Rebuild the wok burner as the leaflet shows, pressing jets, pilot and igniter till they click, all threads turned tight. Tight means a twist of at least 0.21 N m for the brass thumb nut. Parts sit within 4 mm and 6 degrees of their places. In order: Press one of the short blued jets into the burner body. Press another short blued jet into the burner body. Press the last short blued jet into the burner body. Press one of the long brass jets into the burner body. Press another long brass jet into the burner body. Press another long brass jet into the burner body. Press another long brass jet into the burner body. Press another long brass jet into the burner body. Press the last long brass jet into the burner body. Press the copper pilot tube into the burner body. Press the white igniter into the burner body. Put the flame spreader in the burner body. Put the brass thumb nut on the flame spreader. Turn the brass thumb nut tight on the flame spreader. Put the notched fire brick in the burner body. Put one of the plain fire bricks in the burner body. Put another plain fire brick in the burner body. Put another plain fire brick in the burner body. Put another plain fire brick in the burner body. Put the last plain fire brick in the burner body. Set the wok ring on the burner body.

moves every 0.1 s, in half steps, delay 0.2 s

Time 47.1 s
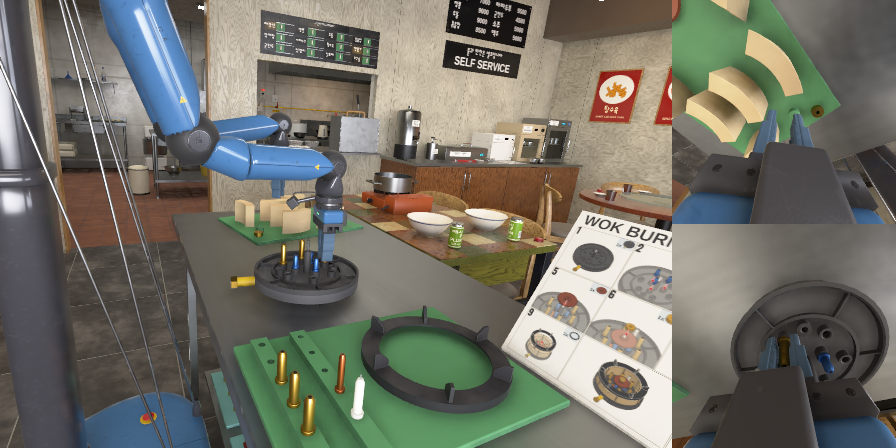C515 R494585482500600500532500405023e428513439 L451566569500600500477500403023e380513532

R499496499
R499478499
R499454499
R500424497
R499406490
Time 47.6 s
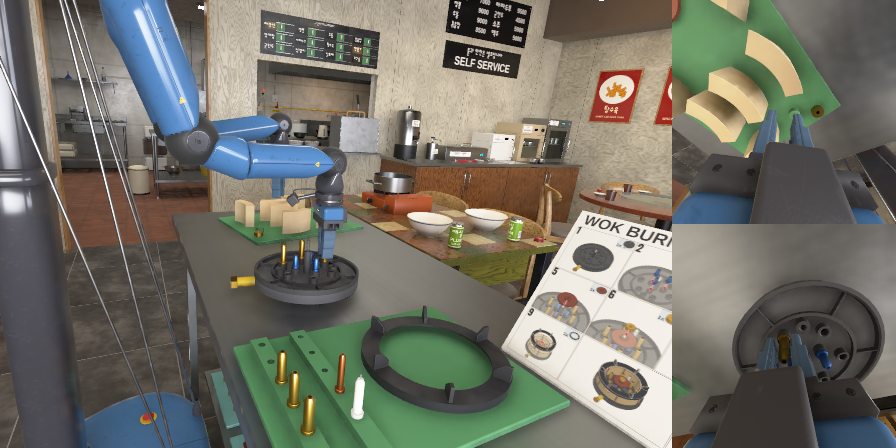C515 R494582482500600500532500405022e427513438 L451566569500600500477500403023e380513532

R495422460500498500500
R491450426500496500514
R486478395499496501500
R484496375499496501500
R482504368499496501500
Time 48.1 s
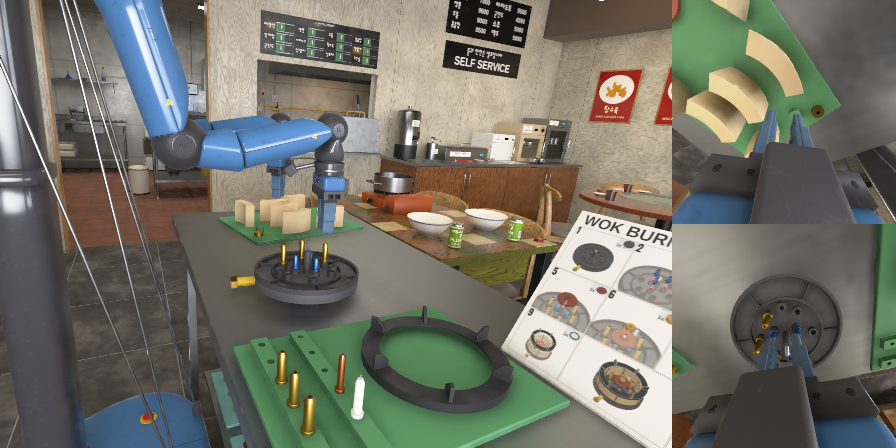C515 R492563467500600500534500406024e421516432 L451567569500600500477500403023e380513532

R482506368499496499500
R482506368499496499500
R482504368499494501500
R484504367
R484506367497496500500
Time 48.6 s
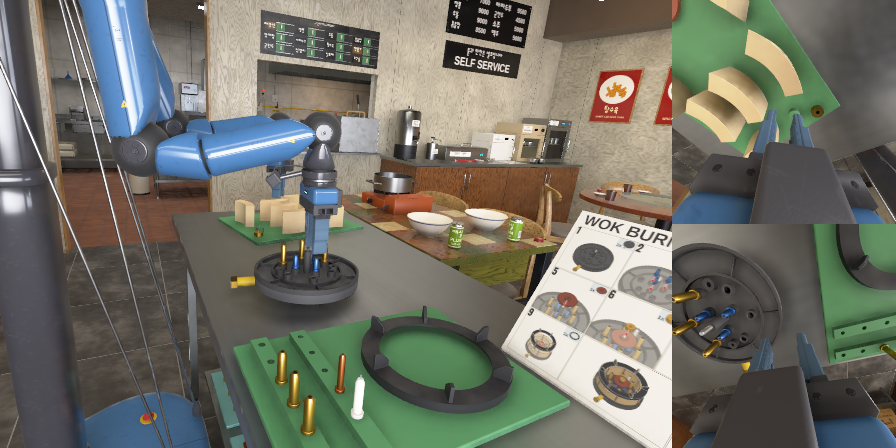C515 R488564435500600501537501407036e411518424 L451566569500600500477500403023e380513532

R484506367497494500500
R482508368497494500500
R484512367497496500500
R484518369497496500500
R485532377497496500500
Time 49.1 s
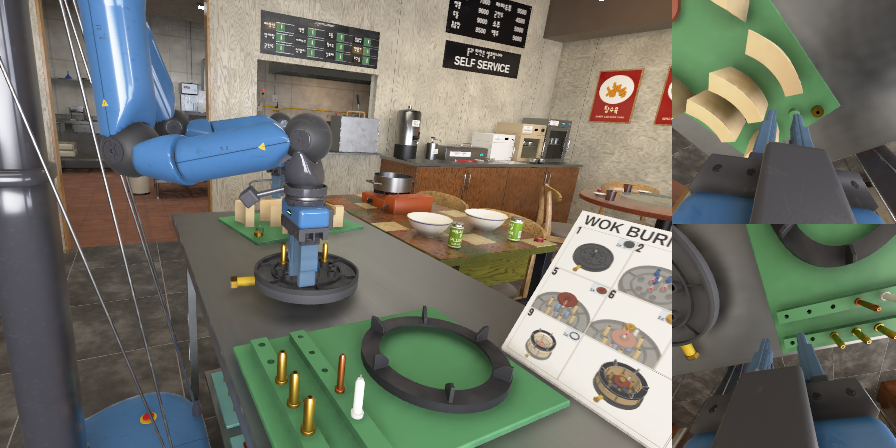C515 R484566395500600501542501409036e409518421 L451566569500600500477500403023e380513532

R486544389497496500500
R491548423
R495544460
R498528486
R499508496
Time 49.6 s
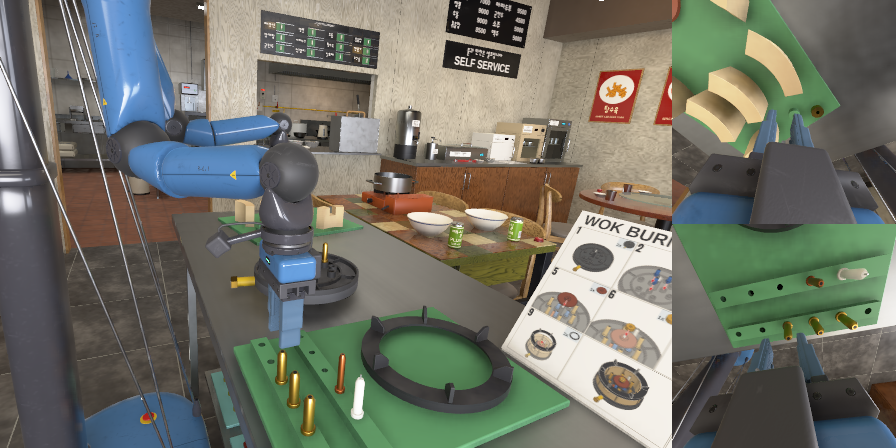C515 R481576372500600500544500410036e414517416 L451566569500600500477500403023e380513532

hold
R500498500500500500500
R500504500
R500522500
R500542500500498500500
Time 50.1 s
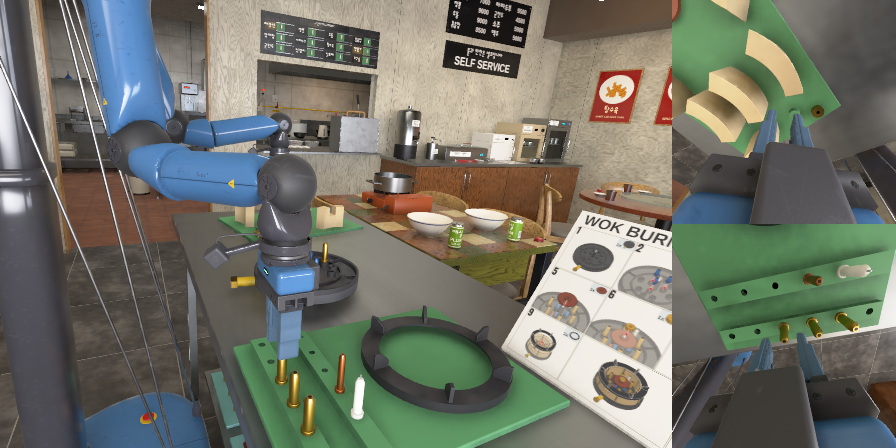C515 R481578371500600500544500410036e414517416 L451566569500600500477500403023e380513532

R500550500
R501546501500500500464
R501530501500500500500
R500514500
hold
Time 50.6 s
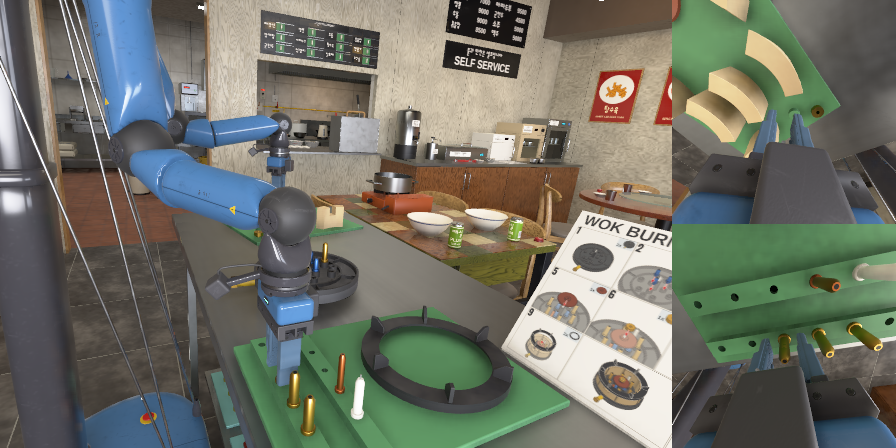C515 R481589371500600500545500411036e415517415 L451566569500600500477500403023e380513532

hold
hold
hold
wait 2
R500478500
R499458501
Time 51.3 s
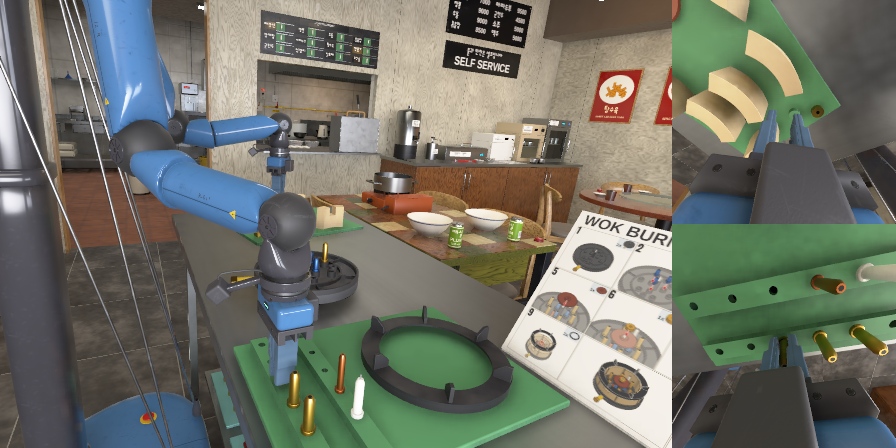C515 R481590371500600500545500411013e416517415 L451566569500600500477500403023e380513532

R498452513
R498456532
R494464569501504501500
R490474603501506501500
R490482620500506500500
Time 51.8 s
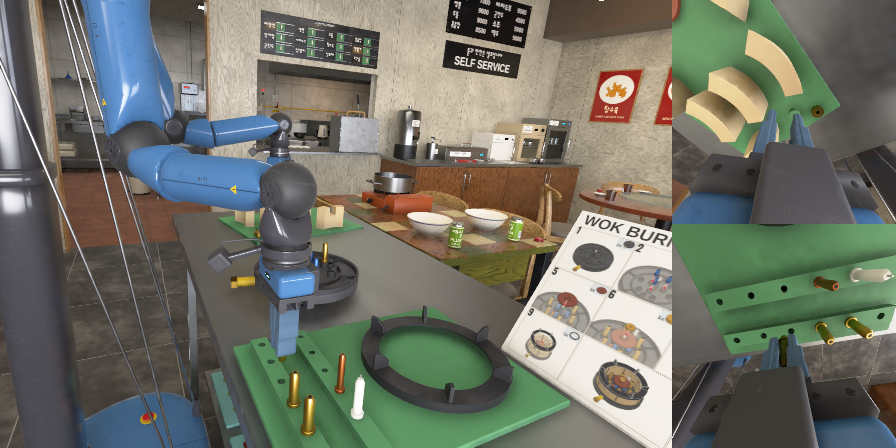C515 R481580376500600500545500411013e413517417 L451566569500600500477500403023e380513532

R490486623500506500500
R488488624503506500500
R488490624503506500500
R490490626503506500500
R490490626503506500500
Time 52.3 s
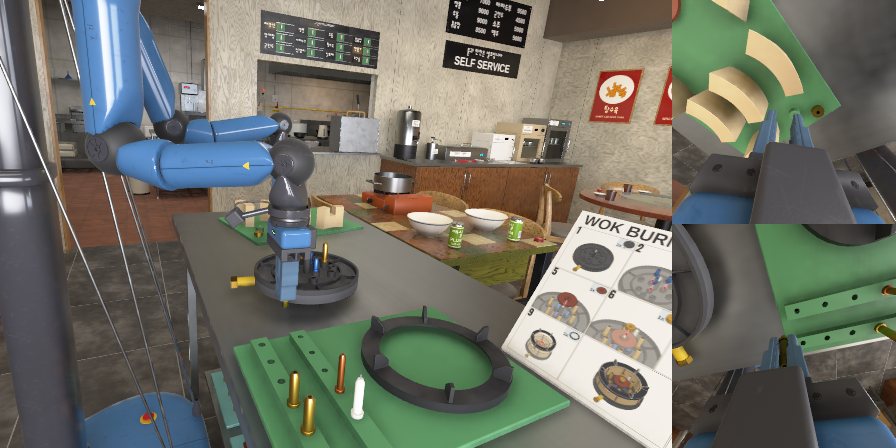C515 R477575413500600499539499408013e398518424 L451566569500600500477500403023e380513532

R490492626503508500500
R490494626501508499500
R490498623501506499500
R491504616503506500500
R495510585
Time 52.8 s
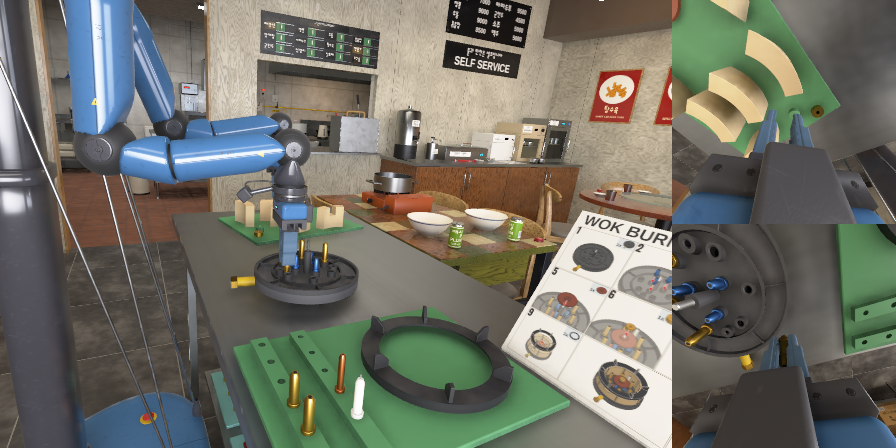C515 R474573443500600499533499406013e397518421 L451566569500600500477500403023e380513532

R497516549501502501500
R499512523
hold
hold
hold
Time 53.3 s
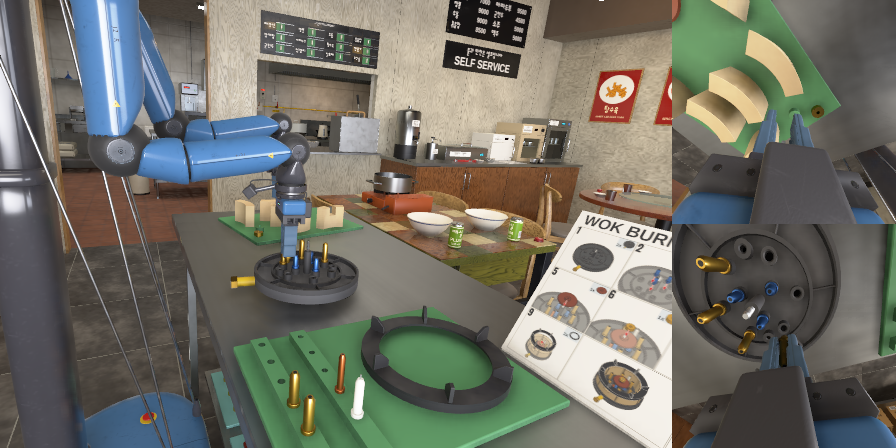C515 R473576459500600500531500405013e402518422 L451566569500600500477500403023e380513532

R501522501
R504544502501502499500
R503544500
R500532500
R500526500
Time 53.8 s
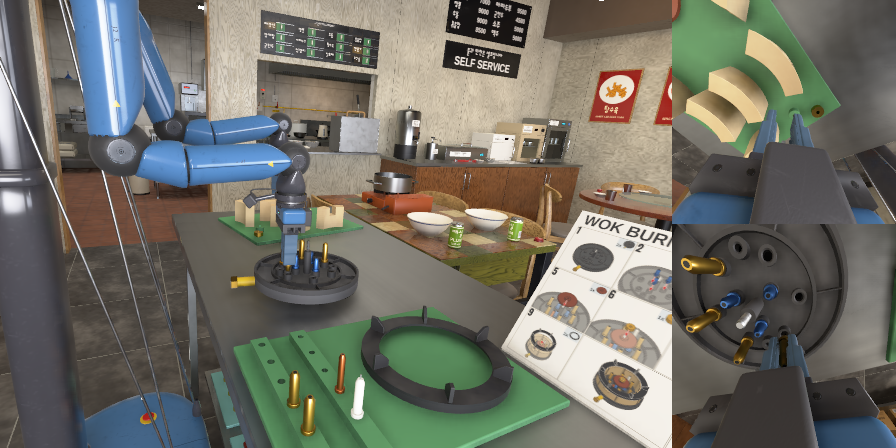C515 R473582459500600500530500405013e402518422 L451566569500600500477500403023e380513532

R500520500
R500504500
R500492500
R500490500
hold
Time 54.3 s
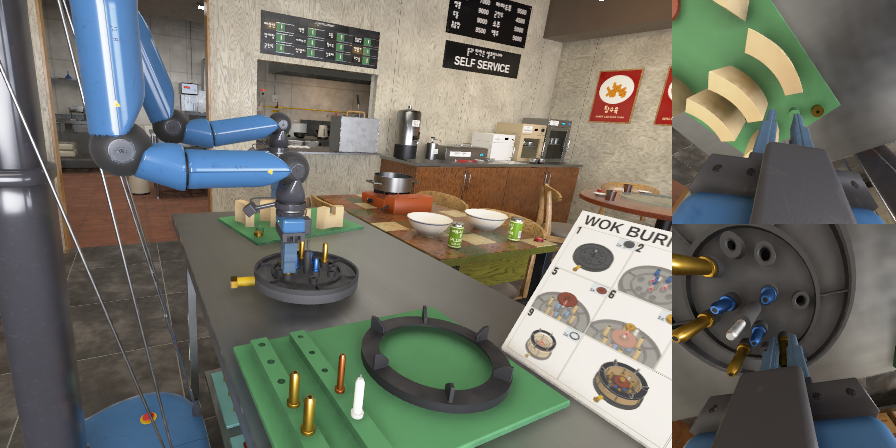C515 R473586459500600500530500405013e403518423 L451566569500600500477500403023e380513532

hold
hold
R500494500
R500498500500500500510
R500498500500500500509
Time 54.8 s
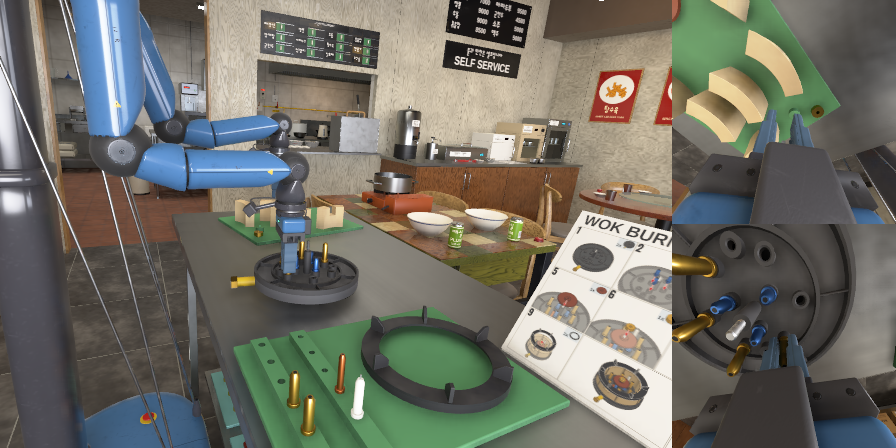C515 R473586459500600500530500405013e402518422 L451566569500600500477500403023e380513532

hold
hold
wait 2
R497498500
R497480500
R500458500
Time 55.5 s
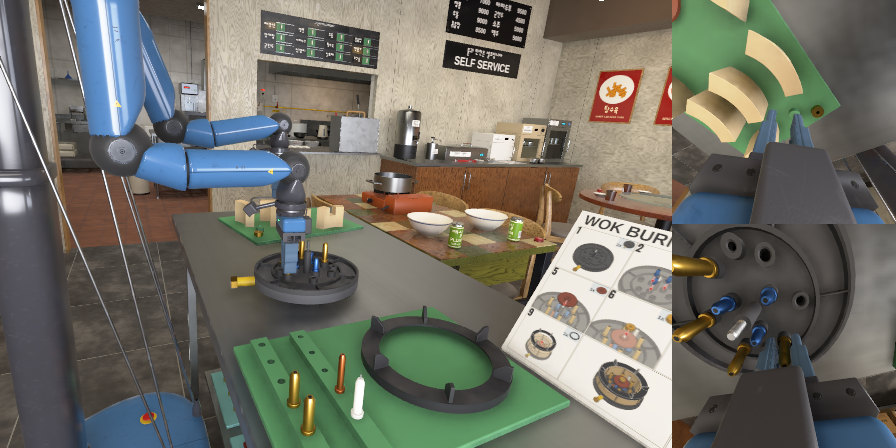C515 R473585459500600500530500405022e403518422 L451566569500600500477500403023e380513532

R500436500
R499426496
R501442480
R504468458499498501514
R511486424499496501500
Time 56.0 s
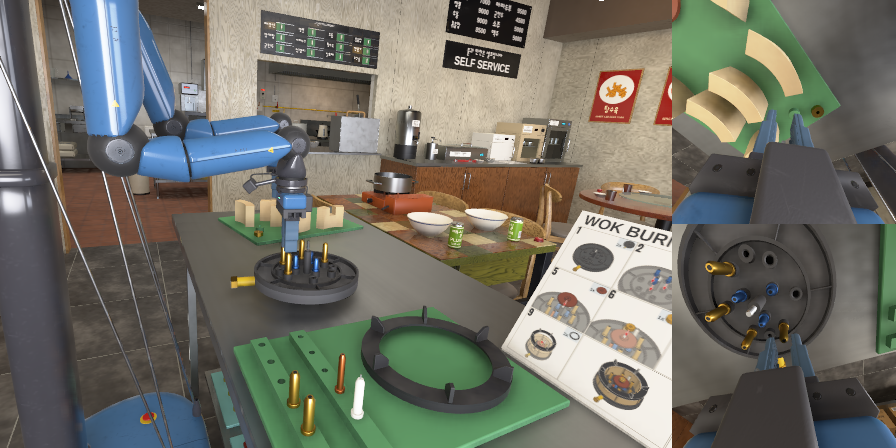C515 R473571459501600501530500405022e402518422 L451566569500600500477500403023e380513532

R514496396500494500500
R514500382500494500500
R515502376500494500500
R515502376497494500500
R516500377497494500500
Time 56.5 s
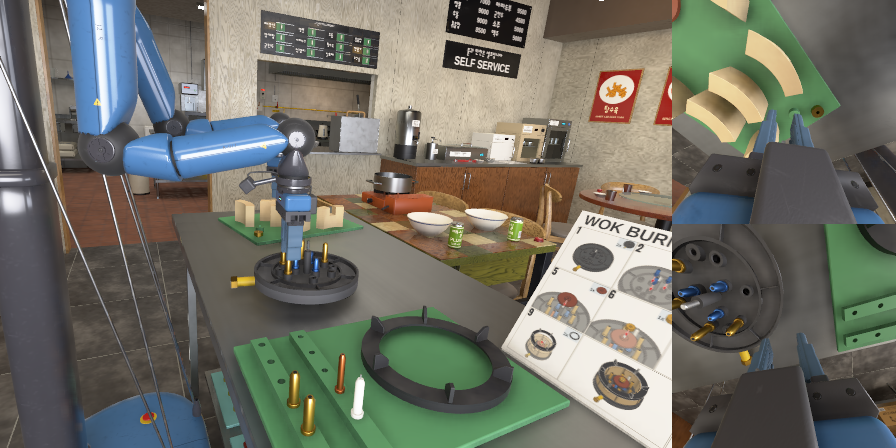C515 R477568434500600501534501406036e398518422 L451566569500600500477500403023e380513532

R517500376497494500500
R516500375497494500500
R516502375
R516504375499496499500
R516506375499494499500
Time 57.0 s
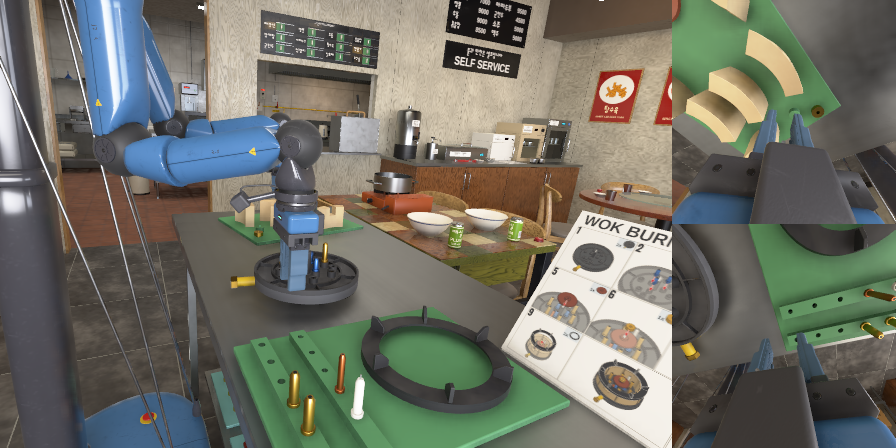C515 R482568397500600501539501408036e407518422 L451566569500600500477500403023e380513532

R517512376497494500500
R517522382497494500500
R514532393497494500500
R508538427
R505536462
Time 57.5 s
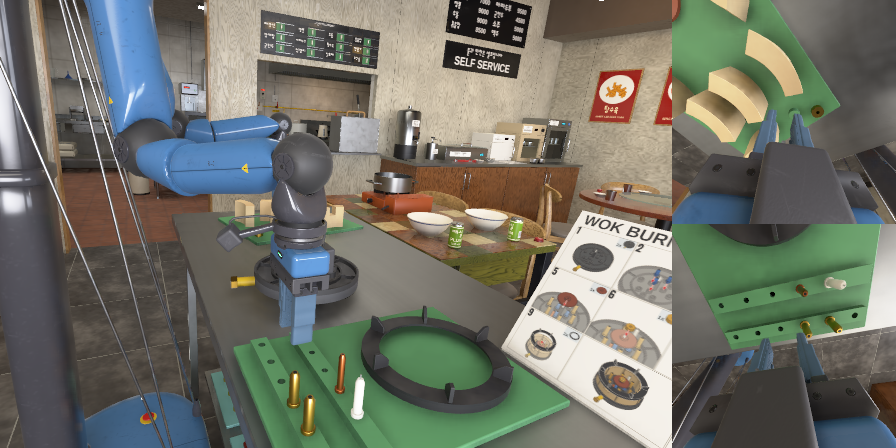C515 R486572367500600501544501410036e418516413 L451566569500600500477500403023e380513532

R503522486
hold
hold
hold
R500522500
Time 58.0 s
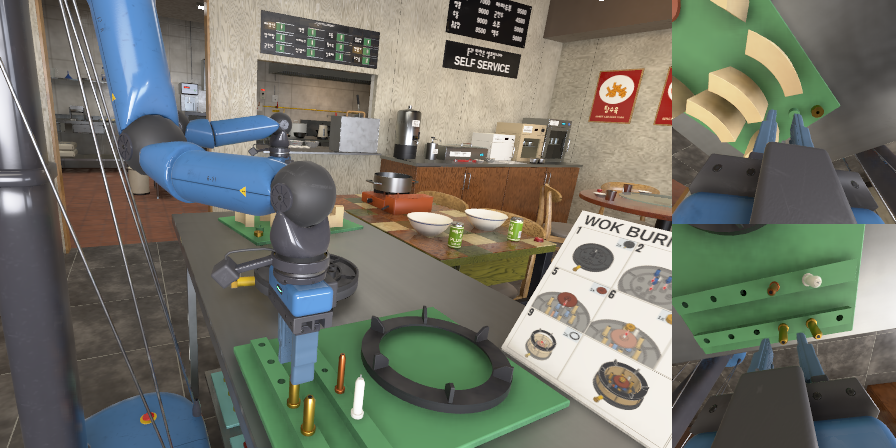C515 R487578360500600500545500411036e423514408 L451566569500600500477500403023e380513532

R500542500
R499550501
R500546503500498500464
R500530503
R500512500
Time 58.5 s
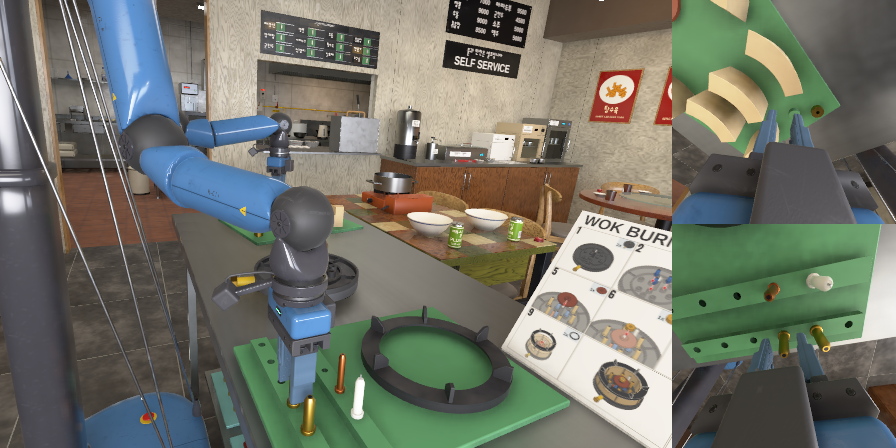C515 R487587360500600500545500411036e424514407 L451566569500600500477500403023e380513532

hold
hold
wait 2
R499500501
hold
hold
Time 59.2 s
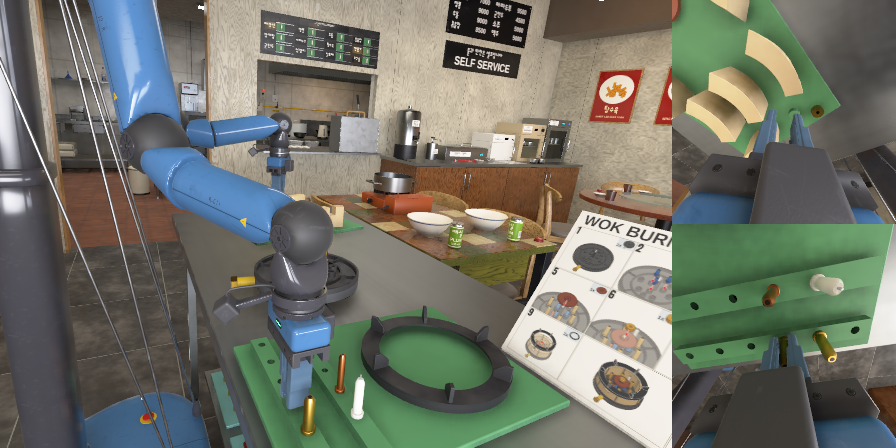C515 R487590360500600500545500411013e424514407 L451566569500600500477500403023e380513532

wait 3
R499500501
hold
hold
R499478501
R498458504
R501450518500502500500
R505452540
R509462577500502500500
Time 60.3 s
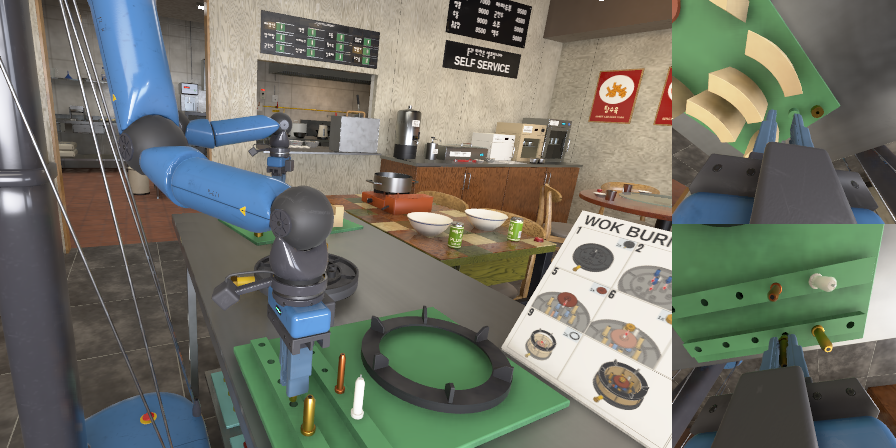C515 R487584361500600500545500411013e423514408 L451566569500600500477500403023e380513532

R513474609500504500500
R515484626501506501500
R515488629501506501500
R515490629501504499500
R515490629501504499500
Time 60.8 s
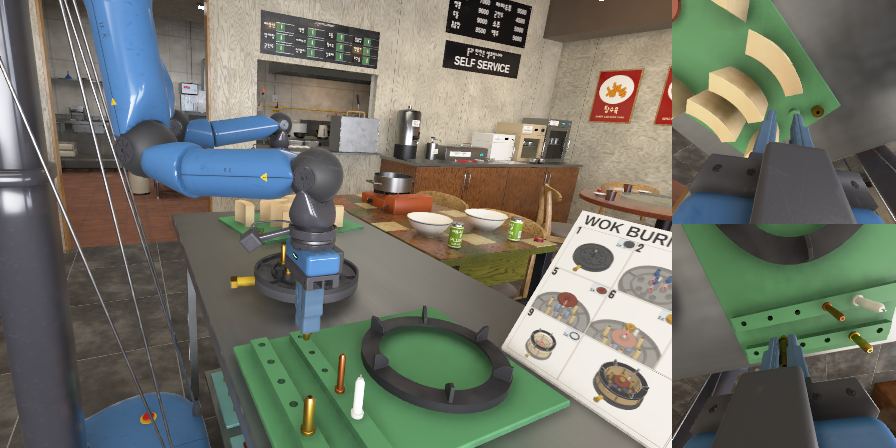C515 R489576387500600499542500409013e416517417 L451566569500600500477500403023e380513532

R515490629503506500500
R516492631503506500500
R516492631501506499500
R516492631500506500500
R516494631501504501500
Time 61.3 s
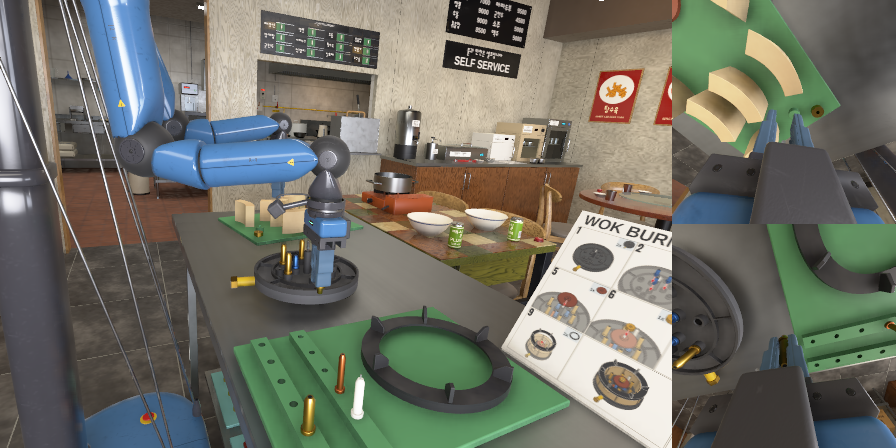C515 R493574422500600499537499407013e413517422 L451566569500600500477500403023e380513532

R516496631503504500500
R515500629503506500500
R515504621503506500500
R512512588
R507518554501502499500
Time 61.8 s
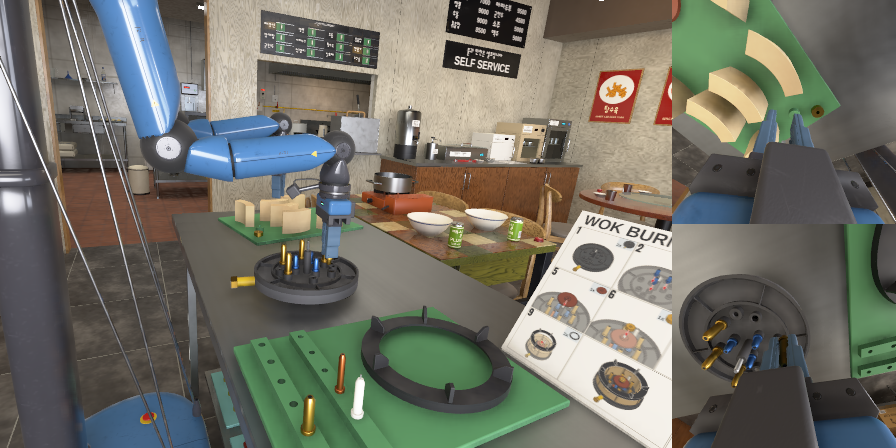C515 R497573458499600499533499405013e421516429 L451566569500600500477500403023e380513532

R504512524
hold
hold
hold
R500500500
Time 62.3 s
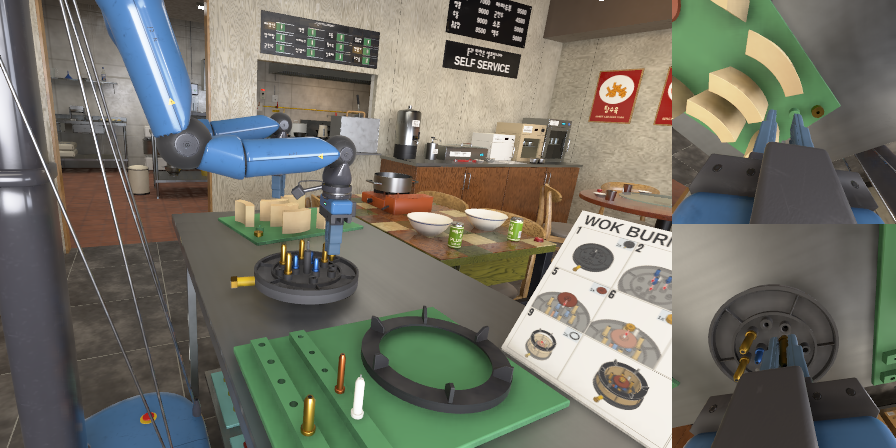C515 R498576468500600500531500405013e426514433 L451566569500600500477500403023e380513532

hold
R503500500
hold
hold
hold
R499520499
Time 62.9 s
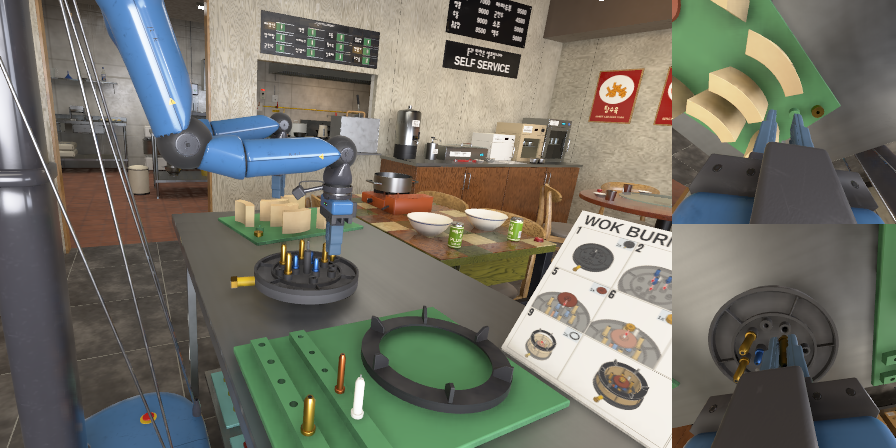C515 R498576468500600500531500405013e426514433 L451566569500600500477500403023e380513532

R500542497
R501542499
R500532500
R500526500
R500520500
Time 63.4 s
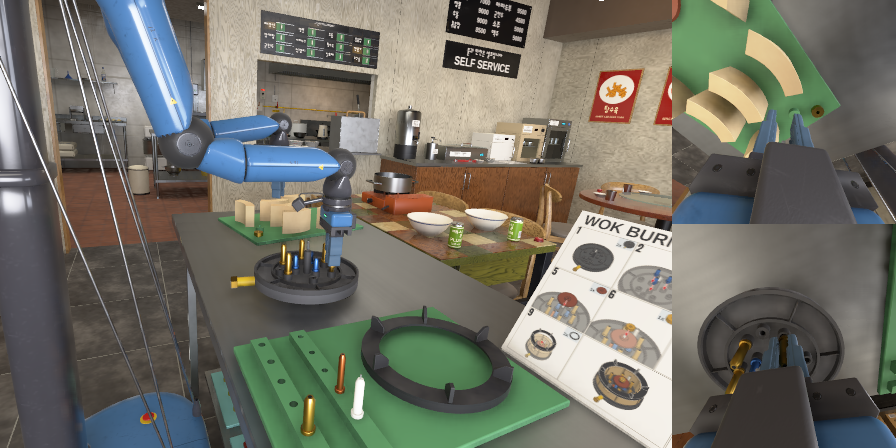C515 R499584467500600500531500405013e427514434 L451566569500600500477500403023e380513532

R500504500
R500494500
R499490501
hold
hold
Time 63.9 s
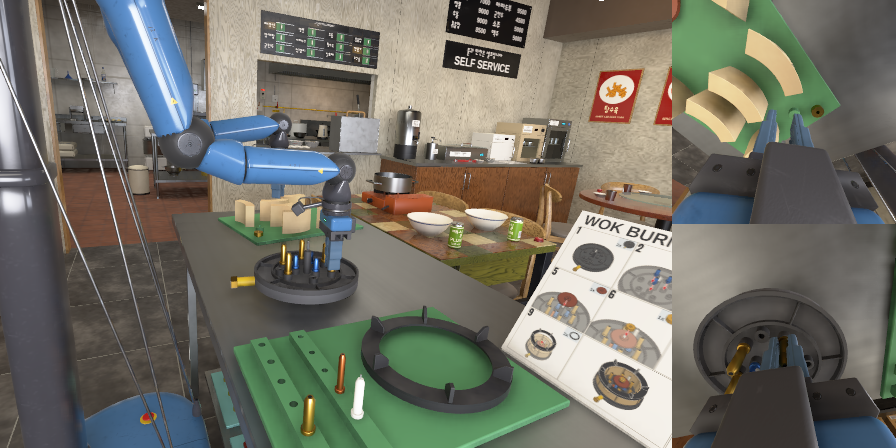C515 R498585467500600500531500405013e427514434 L451567569500600500477500403023e380513532

R500490500
hold
R500494500
R499498501500500500510
R499498501500500500509
hold
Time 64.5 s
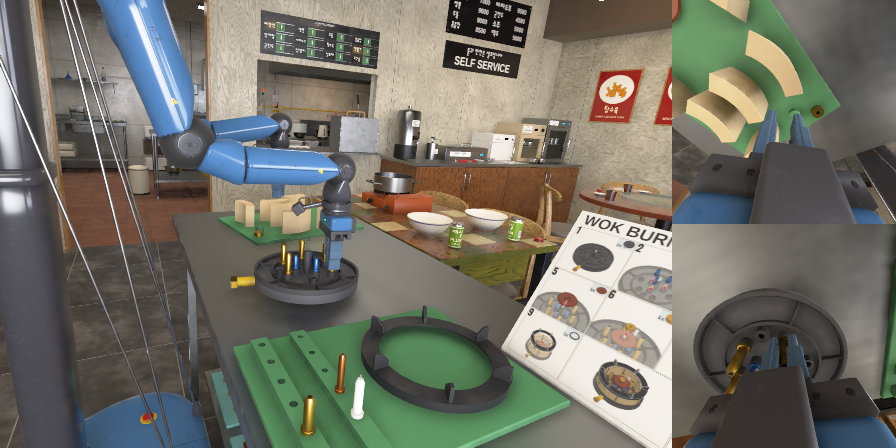C515 R498585467500600500531500405013e427514434 L451566569500600500477500403023e380513532

R499500499
R499498499
R499482499
R499460499
R499434496
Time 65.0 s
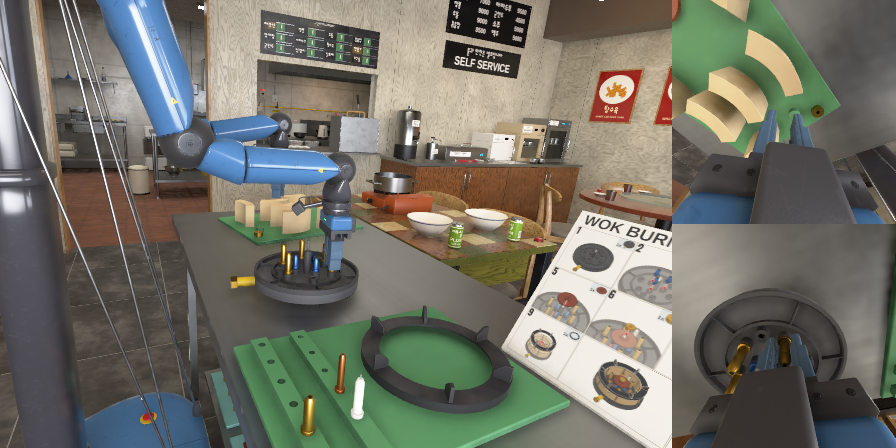C515 R499585467500600500531500405022e427514434 L451566569500600500477500403023e380513532

R499420490
R498438466
R495468436500498500514
R494488406500496500500
R495496384499496501500
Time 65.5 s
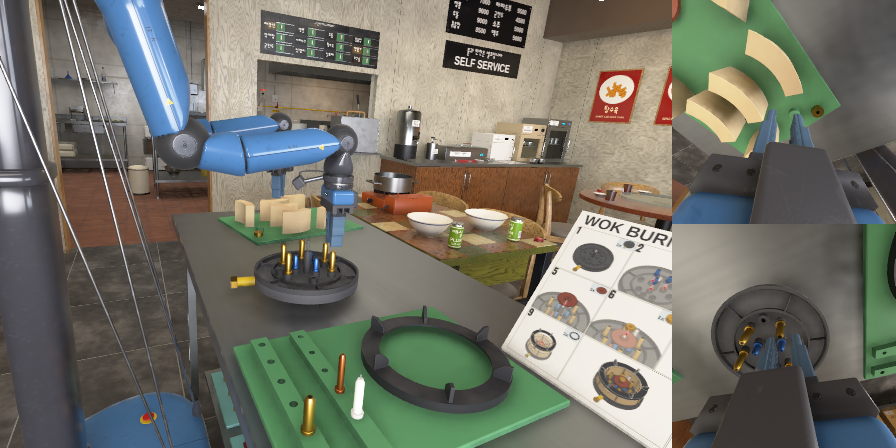C515 R498568462500600500532500405022e423515431 L451567569500600500477500403023e380513532

R492500375499496501500
R491500374500496500500
R492500375500494500500
R492500375
R493500374497496500500
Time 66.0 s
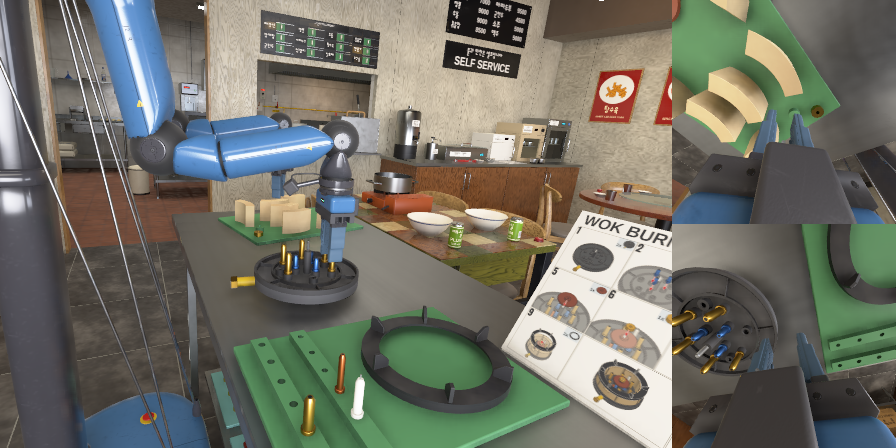C515 R497567434500600501535501406036e418517424 L451566569500600500477500403023e380513532

R493500374497496500500
R493500374497496500500
R493500374497494500500
R493502374
R493502374499496501500
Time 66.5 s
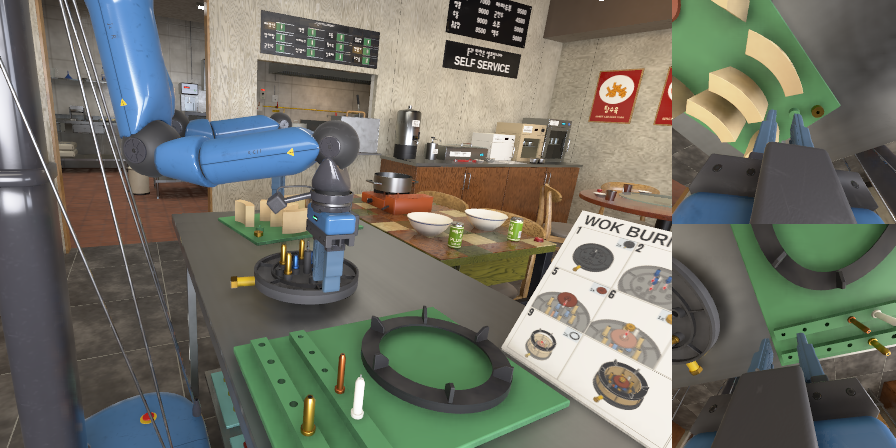C515 R495567399500600501539501408036e418517419 L451566569500600500477500403023e380513532

R493506374499494501500
R493512377
R495524381499496499500
R494534392499496499500
R495538428
